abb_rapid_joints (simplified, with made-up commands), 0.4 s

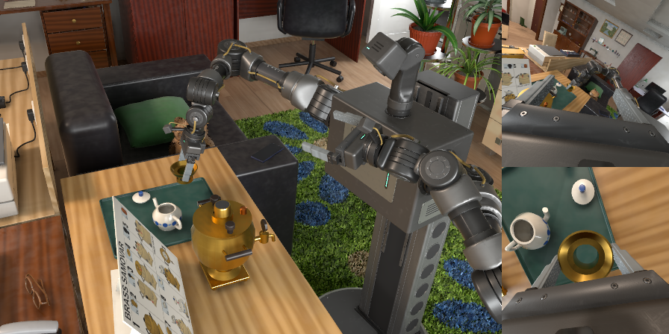R joints 119 71 -120 118 -76 -8 -27, 468 -487 117, 29 -9 -95, -31 -95 0, 89. L joints 98 51 -45 142 -39 -1 -32, 361 60 503, 25 -97 -7, -93 -26 28, 110. Torso joints 642. Base. Camera 1052 829 1094, -45 -70 -56, -84 54 1
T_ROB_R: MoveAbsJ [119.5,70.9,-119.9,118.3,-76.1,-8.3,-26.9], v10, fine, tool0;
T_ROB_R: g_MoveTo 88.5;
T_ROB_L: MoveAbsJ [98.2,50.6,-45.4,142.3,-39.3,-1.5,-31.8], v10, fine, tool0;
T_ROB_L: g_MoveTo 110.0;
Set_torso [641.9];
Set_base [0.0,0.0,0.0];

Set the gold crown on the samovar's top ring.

T_ROB_R: MoveAbsJ [133.4,60.8,-124.4,122.1,-76.6,3.4,-23.0], v300, fine, tool0;
T_ROB_R: g_MoveTo 78.0;
T_ROB_L: MoveAbsJ [98.1,50.6,-45.4,142.4,-39.2,-1.5,-31.9], v10, fine, tool0;
